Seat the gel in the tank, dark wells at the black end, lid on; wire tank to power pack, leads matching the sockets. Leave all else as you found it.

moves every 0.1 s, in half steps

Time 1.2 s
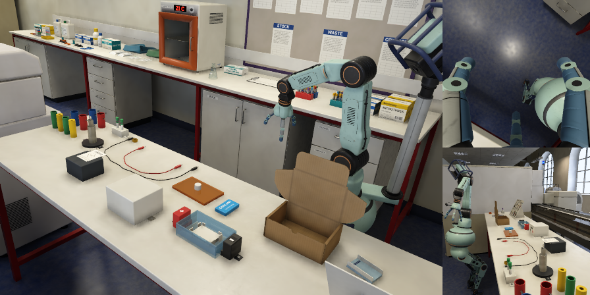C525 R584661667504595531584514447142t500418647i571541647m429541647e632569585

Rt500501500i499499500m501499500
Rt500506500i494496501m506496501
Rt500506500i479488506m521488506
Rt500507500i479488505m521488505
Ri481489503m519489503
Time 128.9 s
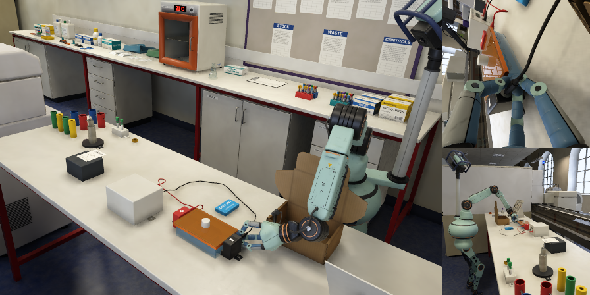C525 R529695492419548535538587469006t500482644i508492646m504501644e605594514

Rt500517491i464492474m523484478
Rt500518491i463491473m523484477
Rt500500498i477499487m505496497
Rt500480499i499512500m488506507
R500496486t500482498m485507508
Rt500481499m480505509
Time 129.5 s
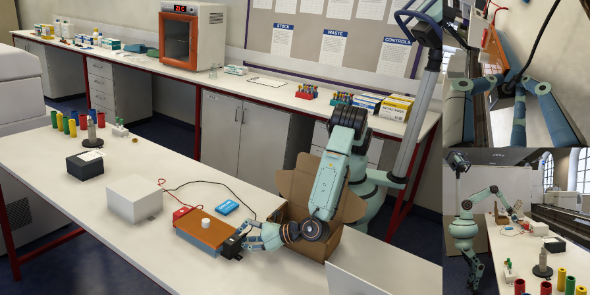C525 R529694491419548534539587469018t500466642i509499647m501509648e605594514

Rt500484500m476499508
Rt500500502m473494507
Rt500510502m474492505
Rt500513502i499502500m477491503
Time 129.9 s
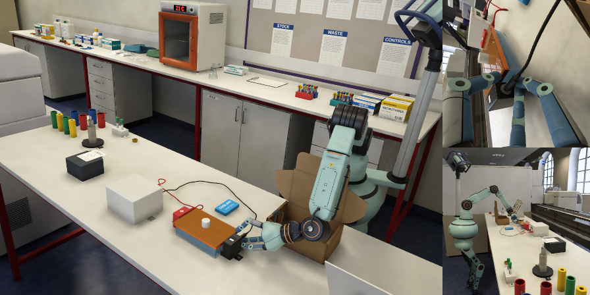C525 R530694491419548534539587470018t500465644i508502647m497509651e605594514

Rm480489500
Rt500504500m480489500
Rt500508498m482488499
Rt500511497m483488501
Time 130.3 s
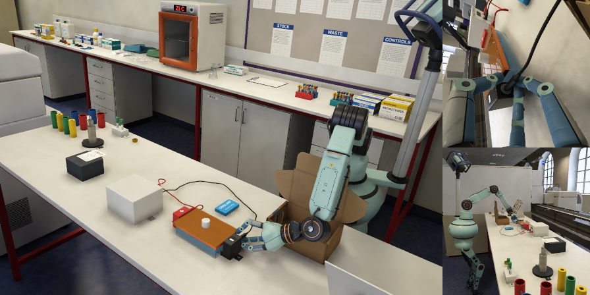C525 R530694491419548534539587470016t500468646i510502647m498506646e605594514

Rt500515495m484488503
R491500495t500497501i494500499m498495500
R499500499t500503500i490497495m504492496
R506500506
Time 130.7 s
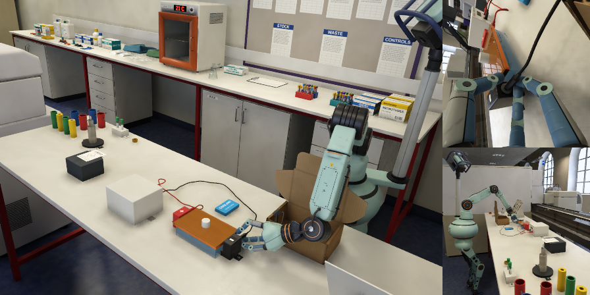C525 R530694491419548534539587470014t500469646i509501647m497504646e606594514

R512498511t500504499m505493496
R514496511497500500500t500505499i491499495m506495495
R510498507t500505498i491498495m508495494
Rt500505499i489497494m510494493
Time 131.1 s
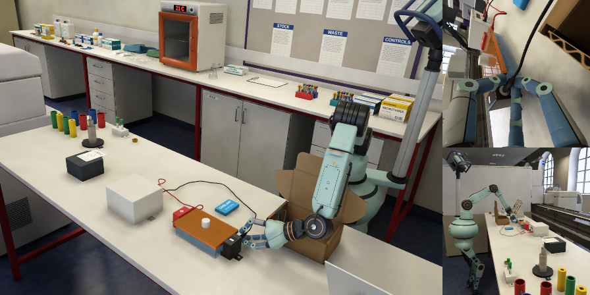C525 R532694493419548533539587469010t500473645i507500645m496502646e607592515

Rt500501502i501504501m499501501
Rt500506499i489498494m510495493
Rt500520491i473489478m526486477
Rt500531480i462481459m537479457
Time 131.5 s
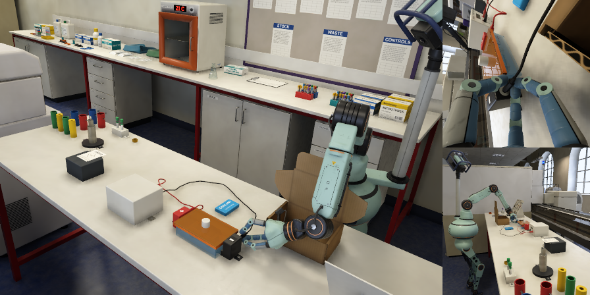C525 R532694493419548533539587469006t500477645i506499644m496500645e607592515

Rt500530481i462482459m537480457
Rt500530482i461482460m538480458
hold
Ri462482460
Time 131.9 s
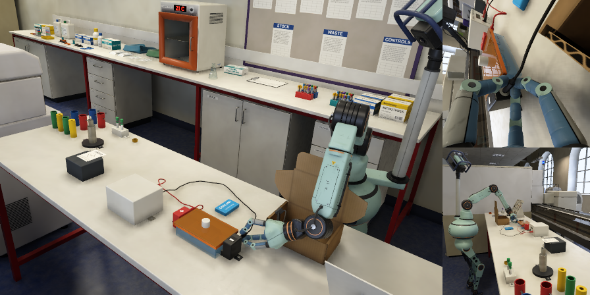C525 R532694493419548533539587469005t500478644i506499644m497500645e607592515

hold
hold
R497500500
R492502500
R490502496
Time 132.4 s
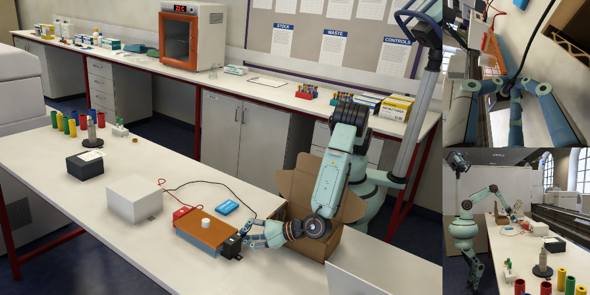C525 R531694493419548534539587469005t500478644i506499644m497500644e606592515

R488502492i461482459
R487502488
R485500483500500500500
R484500482
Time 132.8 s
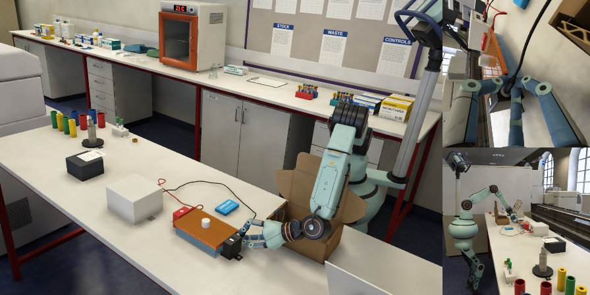C525 R530694493419548535538587468005t500478644i508498645m499500644e606593514

R481500479
Ri459483458m535480459
Ri457483456m531480462
Ri455485455m529480464
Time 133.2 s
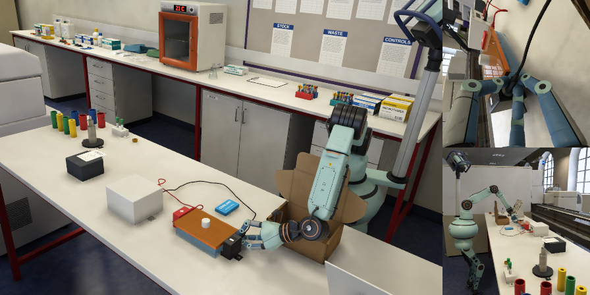C525 R529694492419548534538587467010t500479643i512495646m506501641e605594514

R495498487
Rt500510494i467493477m514490488
Rt500484500i495509500m489506508
Rt500479500m486508509
Rt500478500m483508510
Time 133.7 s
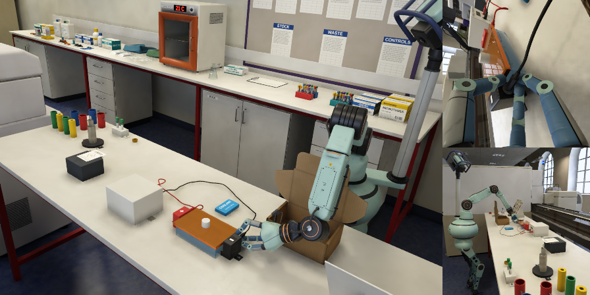C525 R529694490419548534538587468019t500467643i514500648m504505644e605594514

Rt500497501m479505509
Rt500509500m476502508
R493502496t500513500m474499508
Rm472496507
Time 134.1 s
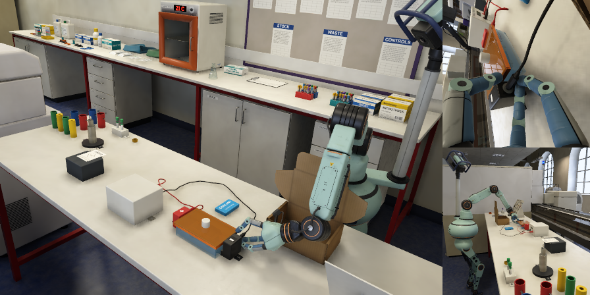C525 R529694491419548534539587469018t500468644i512503648m500507647e605594514

Rt500504500m472494507
Rm472493506
Rm474493505
Rm475493504
Rm476493503
R489498495t500499503i493499499m498497498
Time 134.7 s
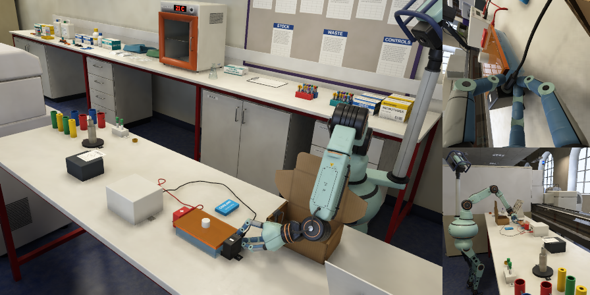C525 R530694491419548534539587469014t500472644i511503647m498505648e605594514

R494496500500500503500m498497499
R502494507
R506494511t500503501
R509496511t500504500
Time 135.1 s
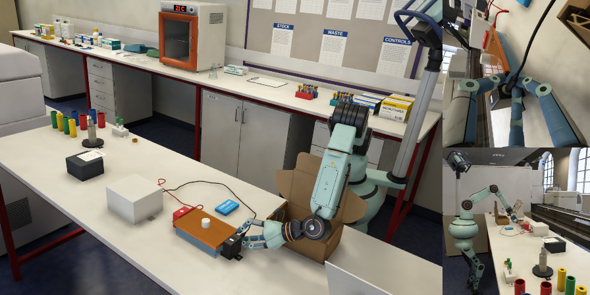C525 R531693492419547533538587469013t500472647i507503648m494504648e606592515

R506498508t500505500i497499498
Rt500504498i492496495m508495495
Rt500505498i489494494m512493493
Rt500504500i498500499m503498498
Rt500505499i489495494m511494493
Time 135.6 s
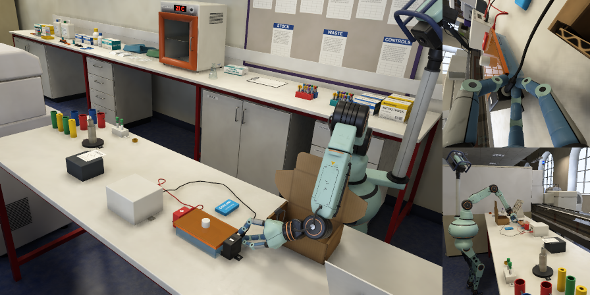C525 R531693493419547534538587469008t500477646i506502647m494503648e606592515

Rt500519491i473486478m527484477
Rt500530481i462479459m539477458
Rt500532479i460479454m541477453
R503498500t500532479i460479454m541477453
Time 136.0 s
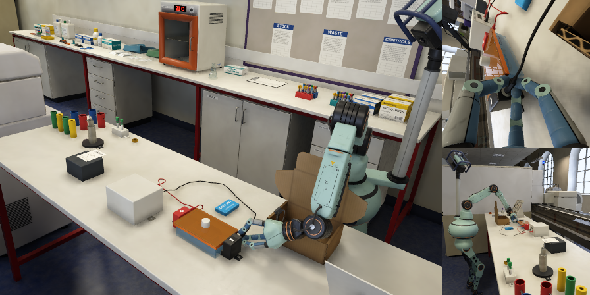C525 R531693493419547534538587469004t500480645i505501646m496502647e606592515

Rt500531480i460479455
hold
hold
R500502500
R499506499
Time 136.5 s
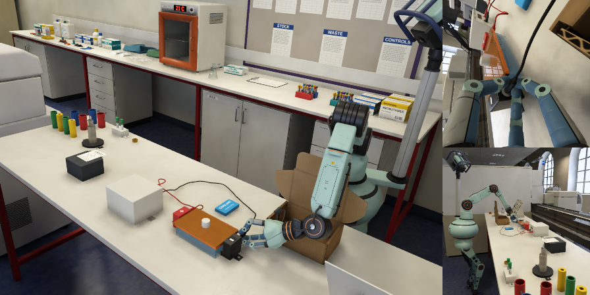C525 R531693493419547534538587469004t500480644i505501646m496502646e606592515

R497504494
R493502490
R490502488
R487502485
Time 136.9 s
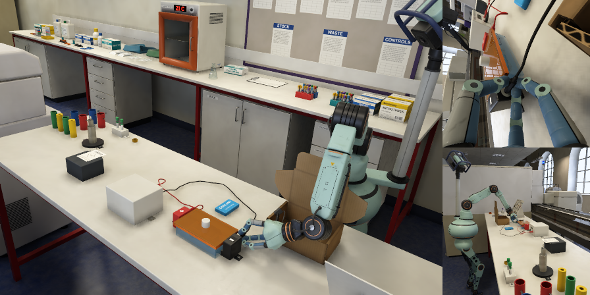C525 R531694493419547534537587469004t500480645i506501646m497502646e606593514

R485500481
R485500481
R487500485
Ri458480454m538477455
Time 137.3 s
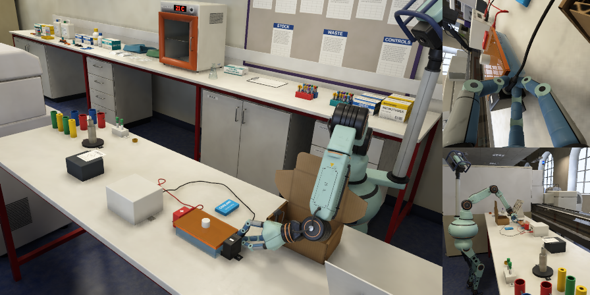C525 R530694491419547534537587469004t500480645i507500647m498502646e606594514

hold
hold
Rt500497498i486496492m505497498
Rt500480499i500504500m491505506
Rt500481499m488507507
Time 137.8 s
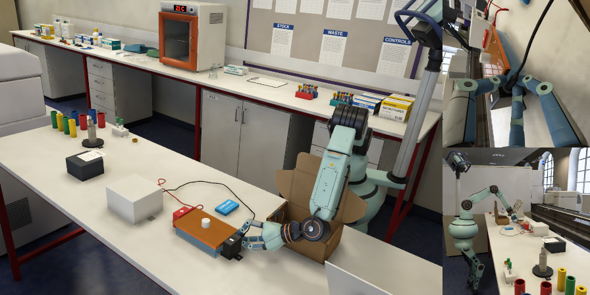C525 R529694490419547534538587469015t500469644i512502648m501503647e606594514

Rt500483500m488505506
Rt500501501m481504506
Rt500509501i494501498m481501504
Rt500510501m481497502
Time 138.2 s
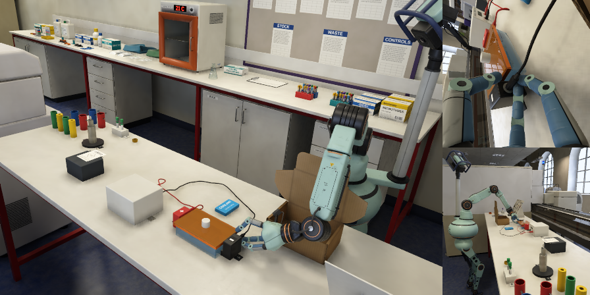C525 R529694491419547534538587469018t500466645i513503648m501504646e605594514

Rt500506500m480495502
Rt500503500m475495504
Rm470496507
Rm471495507
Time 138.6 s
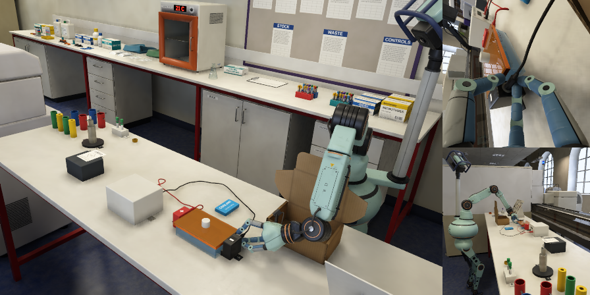C525 R530694490419548534538587469013t500471645i511505648m499502644e606594514

Rm473494507
R488498492m476493506
R500490489m478493506
R510478484m479493506
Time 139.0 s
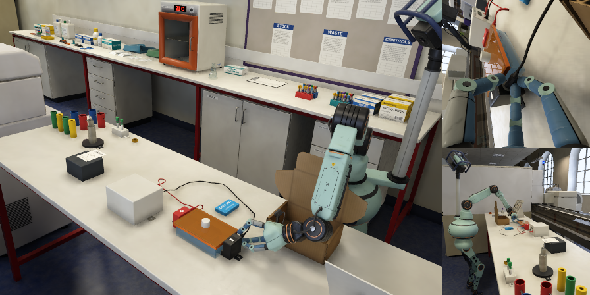C525 R531693490419548534538587469013t500471645i509505648m496501646e606594514

R517458485m481495506
R520440488499500499500m484496505
R518434492494494492500m489503505
R513436498488492486500t500499501m499509503
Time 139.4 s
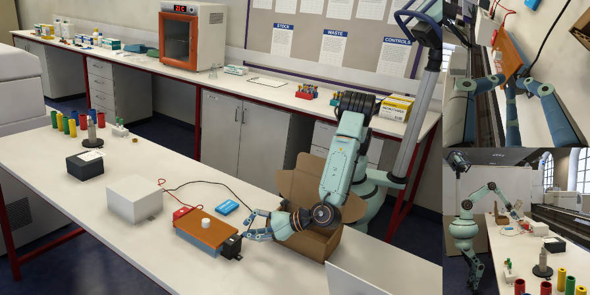C525 R535681488420552530543585468021t500471645i508504647m482499652e611584518

R507442501485490483500t500498501m509507498
R506450500487490482500t500497501m509504496
R504462501491492486500t500497501m507500496
R503474500493496490500m503500497
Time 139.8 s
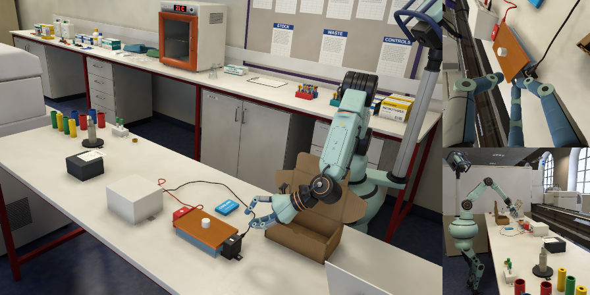C525 R536671488425563520554576464017t500467646i507504647m492504648e614571528

hold
Rm501500499
hold
hold
R497490506497496494500t500506500i512507500m489507500
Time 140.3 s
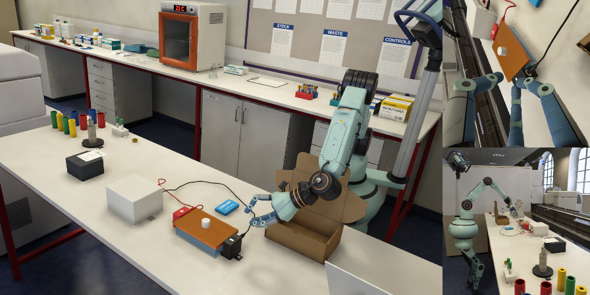C525 R537671487426564519555575463017t500467646i508504647m492504647e614570530

R496480513493494487500t500494501i526515500m474515500
R496470518488492483500t500483500i533519500m467519500
R495462523485490481500
R494458524484488479500m486508499
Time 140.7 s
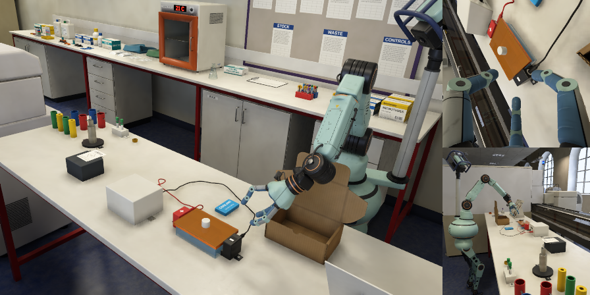C525 R536665491433574509566565461071t500454647i537521647m463521648e615562540

R492458526484486476500t500497500
R492458526484486476500
R492458526484488476500
R492458526484488476500
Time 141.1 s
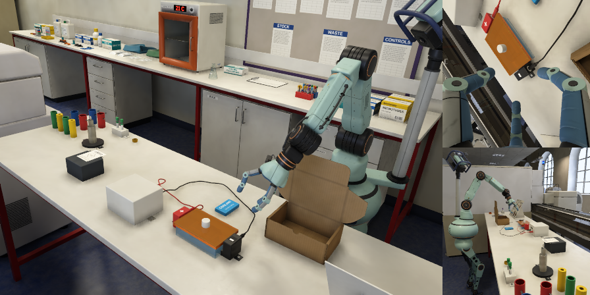C525 R535656496447584494579547461081t500451647i542524647m458524647e617555553

R492458526484488476500
R492460523482488478500
R493466519485488481500
R496476516490490485500
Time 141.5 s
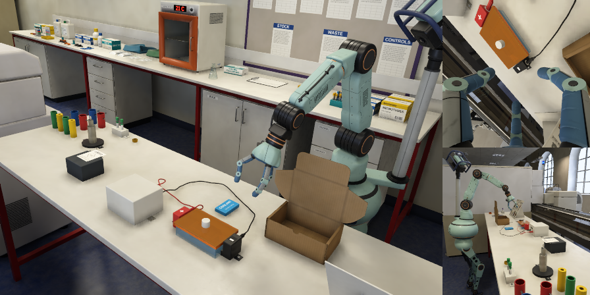C525 R533648501462590479589529464081t500451647i542524647m458524647e618551561

R497484509493494490500
R500492503
R501498501500498497500
hold
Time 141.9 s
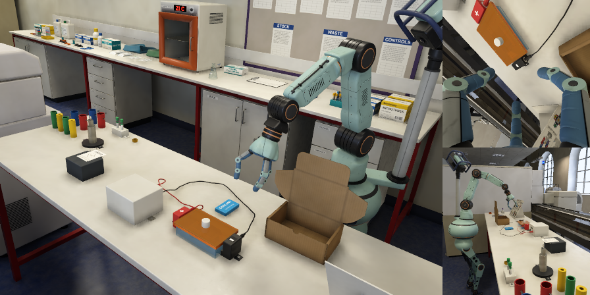C525 R533645502467591475591523465081t500451647i542524647m458524647e618551563

R500500500500500500500
hold
hold
hold
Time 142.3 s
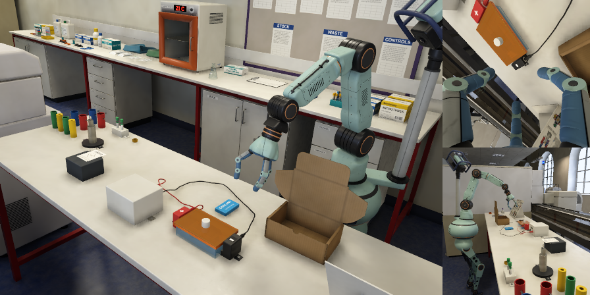C525 R533645502467591475591523465081t500451647i542524647m458524647e618551563

hold
hold
hold
hold
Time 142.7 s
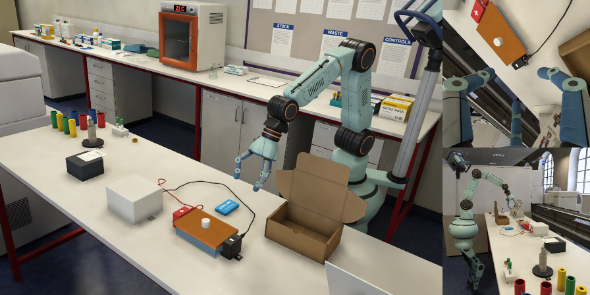C525 R533645502467591475591523465081t500451647i542524647m458524647e618551563

done
